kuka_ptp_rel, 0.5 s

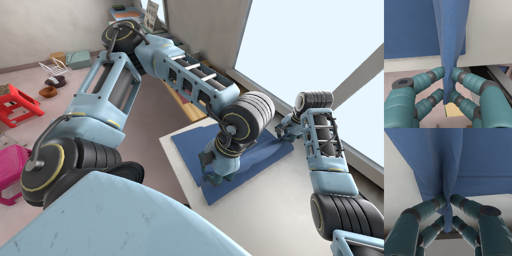R joints 56 -2 -30 59 13 -102 -33, 623 -114 84, 20 -13 -97, 53 85 0, 1, tips 19 -6 132, 19 11 132, -19 11 131, -19 -7 132. L joints 109 32 -93 134 -66 87 -22, 252 69 190, -13 7 -99, -52 -85 1, 1, tips 18 7 129, 19 -10 129, -19 -12 129, -19 6 130. Torso joints 627. Base. Head 35 52. Camera 115 44 560, 50 35 -79, 57 -82 0

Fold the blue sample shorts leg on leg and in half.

R: PTP_REL {A1 -0.40, A2 0.36, A3 0.11, A4 1.00, A5 0.07, A6 -0.37, A7 0.00}
R: GRIP(0.0)
L: PTP_REL {A1 0.10, A2 -0.68, A3 0.10, A4 -0.07, A5 0.08, A6 -0.10, A7 0.58}
L: GRIP(0.0)
SET_base({forward 51.3, left 103.3, turn_left -3.68})
